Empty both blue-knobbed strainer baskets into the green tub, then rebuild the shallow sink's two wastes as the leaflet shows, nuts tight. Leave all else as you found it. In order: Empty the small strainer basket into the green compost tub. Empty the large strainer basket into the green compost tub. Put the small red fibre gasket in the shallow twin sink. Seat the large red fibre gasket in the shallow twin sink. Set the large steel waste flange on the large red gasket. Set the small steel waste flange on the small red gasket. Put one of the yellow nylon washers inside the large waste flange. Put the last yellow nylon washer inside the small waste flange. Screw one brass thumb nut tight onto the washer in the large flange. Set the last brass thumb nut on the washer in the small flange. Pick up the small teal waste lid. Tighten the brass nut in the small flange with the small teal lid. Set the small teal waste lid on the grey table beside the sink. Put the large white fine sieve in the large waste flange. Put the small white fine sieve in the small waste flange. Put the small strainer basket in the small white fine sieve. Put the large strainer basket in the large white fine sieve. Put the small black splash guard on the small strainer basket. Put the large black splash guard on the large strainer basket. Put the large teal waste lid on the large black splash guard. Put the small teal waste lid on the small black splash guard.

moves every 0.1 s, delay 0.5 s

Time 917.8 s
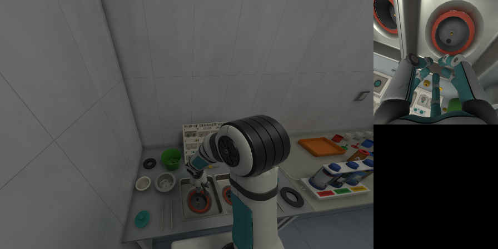C535 R519685357518597518416506555031t500476646i522493646m513519646r486519647l478493646e530541293

R453484503496506506500t500489500i511496500m507510500r493509500l489496500
R457485502496505506500t500489500i512496500m507509500r493509500l489496500
R465489501497504505500t500489500i512496500m507509500r493510500l489496500
R474494500497503504500t500489500i511496500m507509500r493510500l489496500
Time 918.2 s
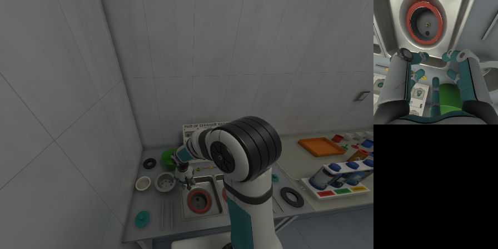C535 R497677358511599509421503561059t500462646i535488646m522530646r478530647l465489646e525541292

R486501500t500489500i511497500m507510500r493510500l489497500
R495506500500501501500t500489500i511497500m507510500r493510500l489497500
Rt500489500i511497500m507510500r493509500l488497500
Rt500490500i510497500m506509500r494508500l489497500
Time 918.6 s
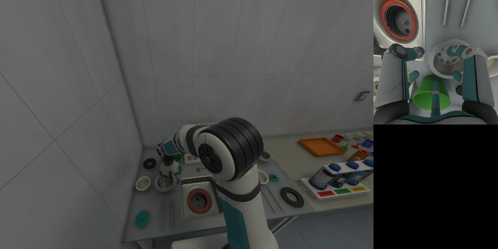C535 R475671359504600503426501567087t500448647i548484646m530542646r470541647l452484646e520543294

hold
Rm502503500
Rl499499500
hold
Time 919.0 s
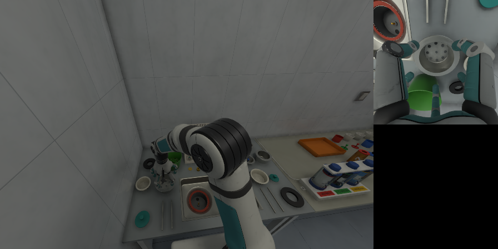C535 R467671359500600500428500570115t500434647i562480646m538553647r461553647l438480647e517545296

hold
hold
R501505500
R500511500
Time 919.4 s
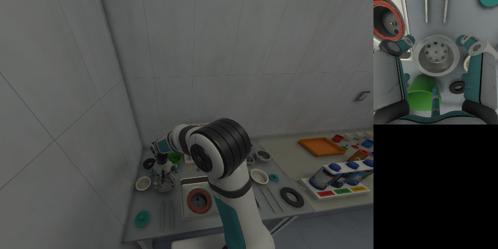C535 R467671359500600500428500570135t500424647i571477646m544561647r456561647l428477647e517545296

R500516500
R500518500
R500516499
R501511499
hold
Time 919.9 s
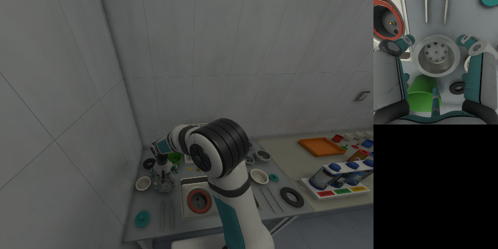C535 R467672360500600500428500570135t500424647i572477646m544562647r456561647l428476647e516546297

hold
R501499499
Rt500504500i496501500m498497500r501498500l503501500
Rt500508500i493502500m496494500r504495500l506502500
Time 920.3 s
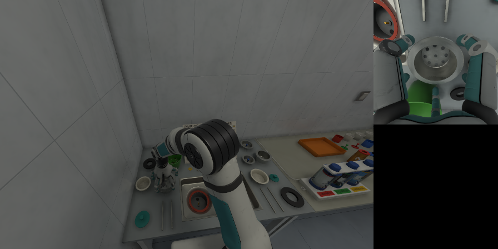C535 R467680360500600500428500570135t500424647i572477646m544562647r456561647l428476647e513548300

Rt500511500i490503500m495492500r505493500l509503500
Rt500507500i489503500m494491500r506492500l510503500
Rt500498500i497501500m499498500r501498500l502501500
Rt500502501i492503501m495493501r505494501l507502501
Rt500506500i489504500m494491500r506492500l510503500
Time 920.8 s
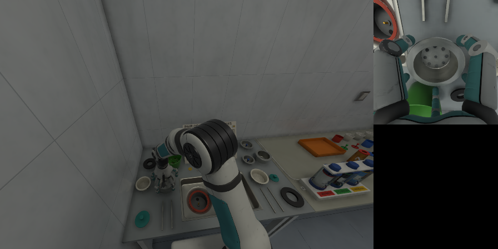C535 R467681360500600500428500570132t500426647i570477646m543560647r456560647l429477647e513549301

Rt500509500i488504500m493490500r507490500l512504500
Rt500508500i487504500m493490500r507490500l512504500
Rt500505500r508490500l513505500
Rm493490500
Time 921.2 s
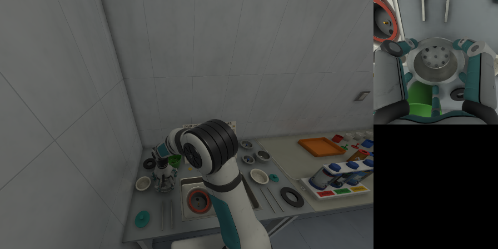C535 R467681360500600500428500570120t500431647i562480646m539554646r460555647l436479647e513549301

R501500499
R501498499
R501493499
R501486499
R501485499
R501488499
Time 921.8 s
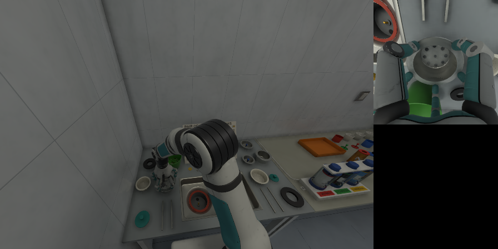C535 R466680360500600500428500570111t500437647i560479647m537551647r462551647l438479647e513549301

R501493499
hold
hold
R505496499
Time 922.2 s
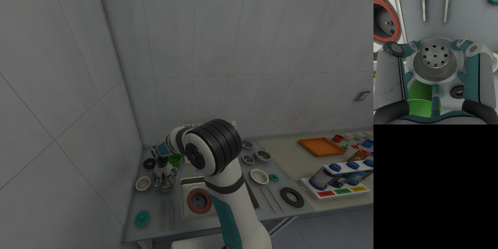C535 R467677360500600500428500570111t500437647i560479647m537551647r462551647l438479647e514548299

R510495498500502500500
R519496495500505500500
R529498492500507500500
R540498489500510500500
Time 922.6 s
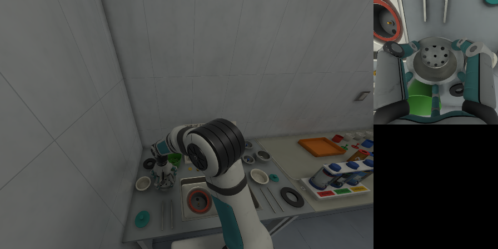C535 R467675360500600500428500570111t500437647i560479647m537551647r462551647l438479647e515547298

R547498487500512500500
R551499487500512500500
R551499487500512500500
R551499487500513500500
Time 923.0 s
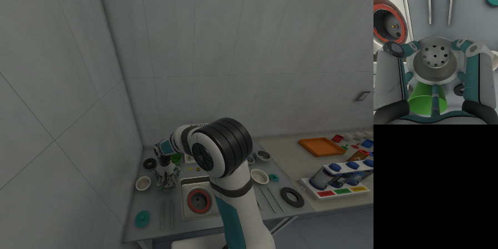C535 R473674358500600500432500573111t500437647i560479647m538551647r462551647l438479647e518545296

R550500487500513500500
R547506488500512499500
R542514489499511499500
R529528493500510499500
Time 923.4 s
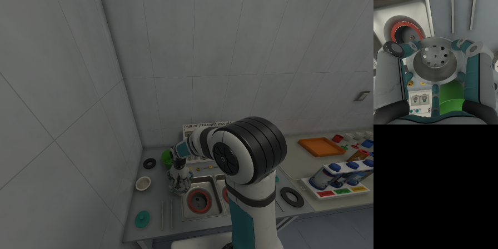C535 R493674353500600500446500584111t500437647i560479647m538551647r462551647l438479647e527540290

R516540496500508499500
R507543498500505500500
R502539499500504500500
R501531499
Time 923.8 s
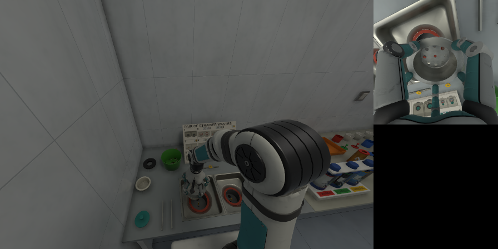C534 R514676348499600500463500593111t500437647i560479647m538551647r462551647l438479647e535537284

R501524500
R501520499
R501517499
R501512499
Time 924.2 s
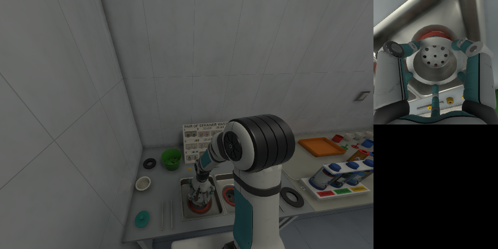C535 R520693346500600500473500596111t500437647i560479647m538551647r462551647l438479647e534541295

R501508499
R501504499
hold
hold
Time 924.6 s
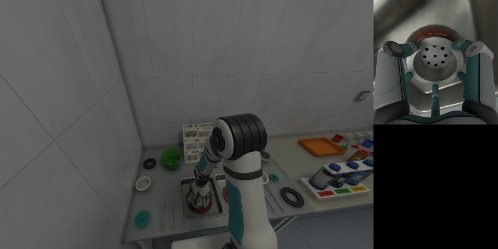C535 R520705346500600500474500597111t500437647i560479647m538551647r462551647l438479647e531547307

hold
hold
hold
hold
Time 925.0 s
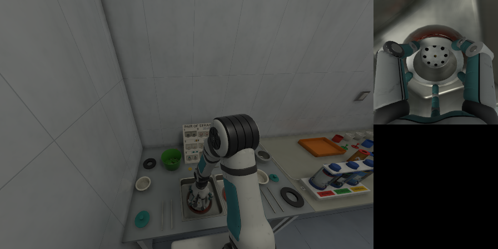C535 R520708346500600500474500597111t500437647i560479647m538551647r462551647l438479647e529550311

R500501500
R500503501
R500506501
R500508500
R501509499
R501508499
R501505499
hold
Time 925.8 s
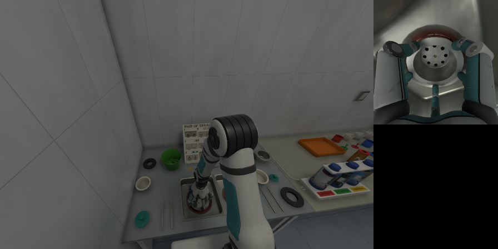C535 R520709347500600500474500597111t500437647i560479647m538551647r462551647l438479647e529551312

hold
R501499499
hold
hold
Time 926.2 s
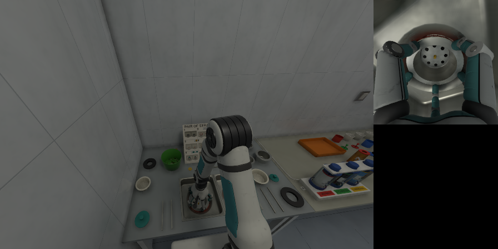C535 R520713347500600500474500597111t500437647i560479647m538550647r462551647l438478647e528554316

hold
Rm493492500r507492500l512505500
Rt500501500i493503500m496496500r504496500l507504500
Rt500497500i501501500m501502500r500501500l500502500
R501500499500501500500t500495500i505500500m503505500r498504500l497501500
Rt500495500r498505500l496500500
Ri505499499m503505499r497505499
Rm503505499
Ri504499500m503506499r497504499
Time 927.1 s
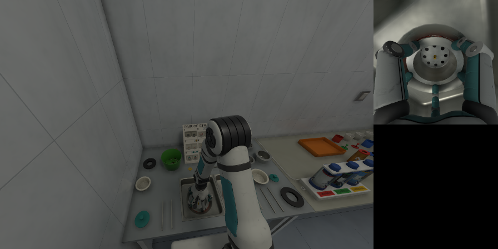C535 R520713347500600500474500597111t500437647i560479647m537551647r462551647l438478647e528554316

Rm503506499
Rt500498499i504498500m504506499r497504499l500500499
Rm504506499
R500500500t500498499i505498499
Rt500498500m504506499r497504500
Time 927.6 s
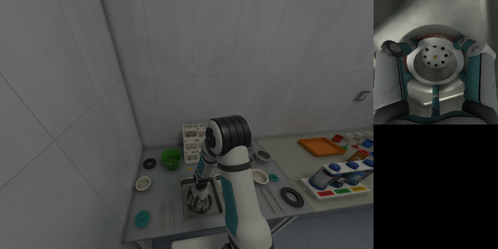C535 R520713347500600500475500597117t500433647i564480646m539553647r461554647l435479647e528554316

Ri505498499m504507499
hold
R500500500i505498500m504507500r497504500
Rm505507500
Rt500498500i505497500
hold
R500499501
R500494500
R500486500t500500501m505507499
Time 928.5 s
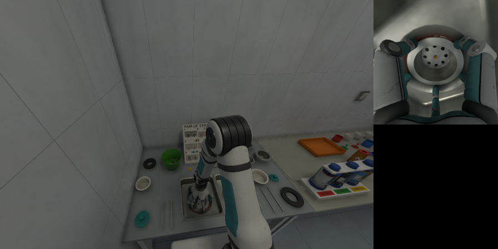C535 R520713347500600500475500597120t500432646i565479646m539555646r460555646l435479646e528554316

R501475500500501500500t500501500i500501500r501500500
R502465500i497502500m498498500r502498500
R504460501500502500500m496495500r502497500
R511463504500503500500t500502500m498497500l504501500
R524473511500504500500t500504500i496501500m498496500r503496500l506502500
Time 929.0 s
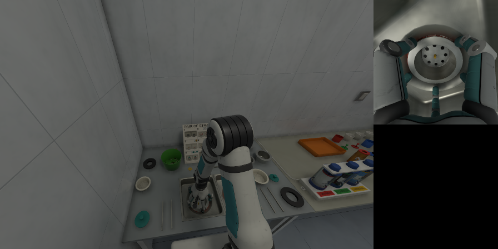C535 R520711347500600500475500597127t500430646i568477647m543559647r458558646l435479646e528553315

R535483517499504500500t500507500i495502500m497495500r503495500l506502500
R542489521499505500500t500502500i495502500r503495500l505501500
R546491523500506500500t500501500i495502500m496495500r503495500
R548491523500506499500i495501500m496495500
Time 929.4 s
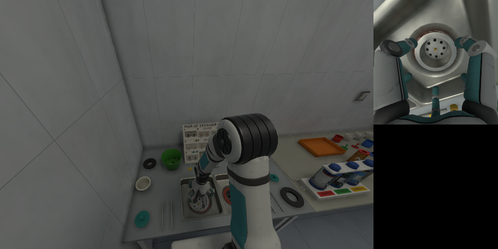C535 R521696347500600500478500597124t500431646i566478646m542558646r459556646l435479646e532545302

R548491523500506499500t500502500
R547491523501506499500t500503500
R547491523501506499500t500501500i497501500m498497500r502497500l503501500
R547491523500506499500t500505500i491503500m495493500r506493500l508503500
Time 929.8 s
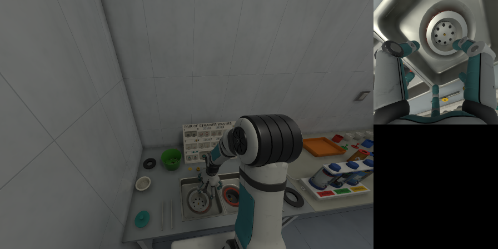C535 R536689355499600500485500599113t500436647i562480646m539553646r462551646l442481646e539542298

R546491523500505500500t500502500i501500500m500500501r500501500l499500500
R546491523500505500500t500501500i503499500
R547491523500506499500r497504500
R547491523501506499500
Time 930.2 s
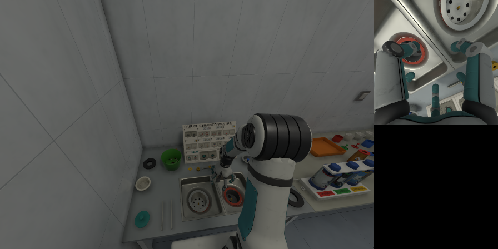C535 R557685366499600500494500600106t500438647i558481646m536549646r464549646l443481646e547543301

R546491523501506499500
R546491523500506499500
R546491523500506500500
R546490522501506500500
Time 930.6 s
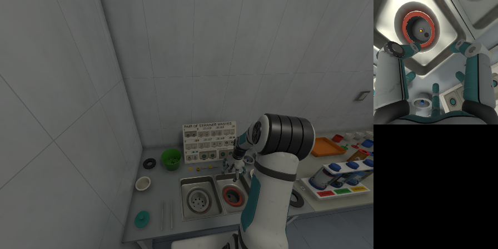C535 R578681376499600499503501600103t500440647i557481646m535548647r465548646l444481646e555547306

R546490522501506499500
R546491523500506499500
R546491523500506500500
R546491523501506500500
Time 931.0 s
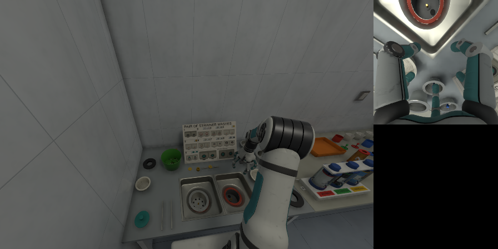C535 R598678387500600499512501599104t500440647i558481646m535548647r465549646l442481646e564553312

R546491522501505499500
R543491522500505499500
R540491520500505499500
R533494517501504499500
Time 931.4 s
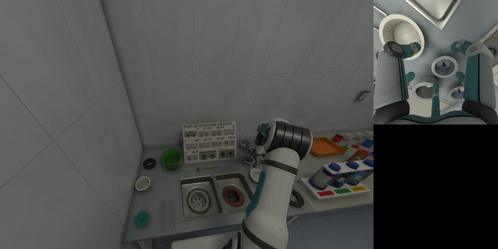C535 R616674396499600500520500598104t500440647i558481646m535548647r465549646l442481646e573562318

R525497512501503499500
R514502507501502499500
R505505503
R501503500
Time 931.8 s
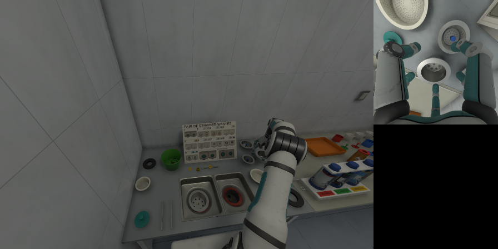C535 R638670407499600499529501596104t500440647i558481646m535548647r465549646l442481646e583577325

hold
hold
hold
hold
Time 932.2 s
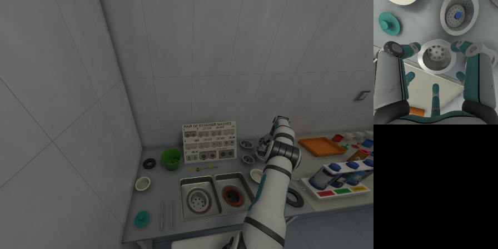C535 R648670412500600500533500595104t500440647i558481646m535548647r465549646l442481646e589591330

hold
hold
R498498499
R497498499
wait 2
R499504499
R499510499
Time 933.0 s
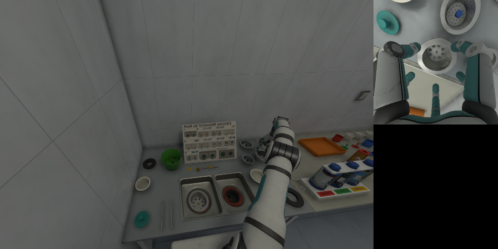C535 R648671412500600500533500594104t500440647i558481646m535548647r465549646l442481646e590592330

R499516500
R498518500
R498516499
R499510499
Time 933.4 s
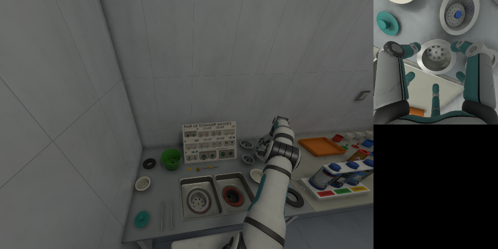C535 R648671412500600500533500594104t500440647i558481646m535548647r465549646l442481646e589592330

R499504499
hold
Rm500501499
Rt500502500i498501500m499499499r501498500l502501500
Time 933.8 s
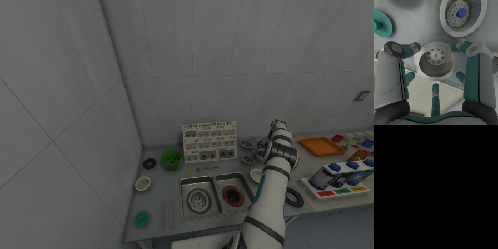C535 R647679413500600500533500594104t500440647i558481646m535548647r465549646l442481646e590594331

Rt500505500i495502500m497496500r503496500l505502501
R499500499
Rt500499500i499500500m497496500r503496500l505502500
Rt500498500i501500500m497496500r503496500l505502500
Rm497496500r500500501
Rm500499500l501500500
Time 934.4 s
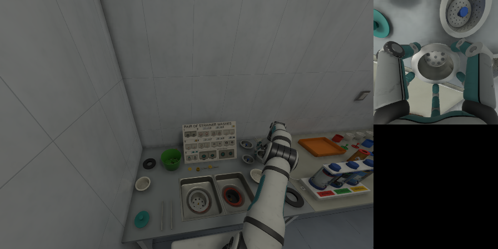C535 R647681413500600500533500594105t500440647i557481646m535549646r464549646l442481646e590595331

Rt500504500i495502500m497496500r503496500l505502500
Rt500508499i489503499m494491499r506491499l510504499
Rm493491499r507491499l511504499
R499501498
R499499498t500503500i491503499
R499495499
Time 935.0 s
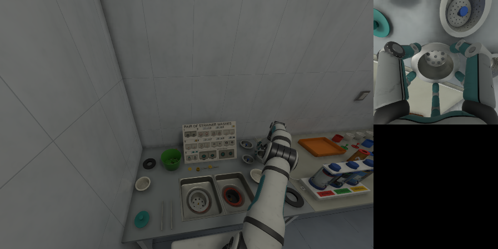C535 R648681413501600500533499594099t500441647i555482646m533545646r466546647l446482646e590595331

R499489499
R499484499
R500485498
R500490499
R499495499
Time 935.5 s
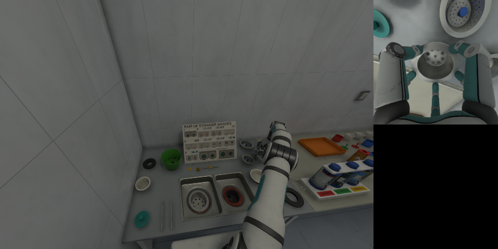C535 R648681413500600500533500594094t500446646i553482646m533544647r466545647l446481647e590595331

hold
hold
hold
R499493498
